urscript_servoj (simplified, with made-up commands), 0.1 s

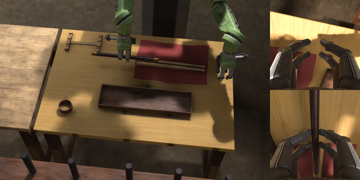R joints -6 -20 41 79 136 124 -38, 423 -165 57, 0 -1 -100, -100 0 0, 14, tips 18 -14 146, 18 15 146, -18 15 146, -18 -14 146. L joints 16 -8 48 57 140 119 -46, 485 309 69, 0 0 -100, 98 18 0, 22, tips 18 19 147, 18 -19 146, -18 -19 147, -18 19 147. Torso joints 748. Base. Camera 1654 54 1589, -56 -8 -83, -13 99 -1
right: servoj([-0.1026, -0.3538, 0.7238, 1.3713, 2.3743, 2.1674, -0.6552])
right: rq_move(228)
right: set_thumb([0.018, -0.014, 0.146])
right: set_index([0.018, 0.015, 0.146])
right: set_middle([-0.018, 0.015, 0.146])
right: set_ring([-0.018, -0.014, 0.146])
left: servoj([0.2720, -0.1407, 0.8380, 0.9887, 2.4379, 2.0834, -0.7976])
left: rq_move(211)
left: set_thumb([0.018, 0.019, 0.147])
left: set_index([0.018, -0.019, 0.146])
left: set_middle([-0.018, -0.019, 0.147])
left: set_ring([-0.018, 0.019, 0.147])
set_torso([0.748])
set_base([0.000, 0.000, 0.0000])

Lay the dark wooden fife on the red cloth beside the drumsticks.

right: servoj([-0.2656, -0.3498, 0.6914, 1.3974, 2.3924, 2.1584, -0.4803])
right: rq_move(254)
right: set_thumb([0.018, -0.003, 0.142])
right: set_index([0.018, 0.000, 0.139])
right: set_middle([-0.018, 0.000, 0.139])
right: set_ring([-0.018, 0.000, 0.139])
left: servoj([0.2720, -0.1456, 0.8385, 0.9956, 2.4455, 2.0769, -0.8023])
left: rq_move(210)
left: set_middle([-0.018, -0.019, 0.146])
left: set_ring([-0.018, 0.019, 0.146])
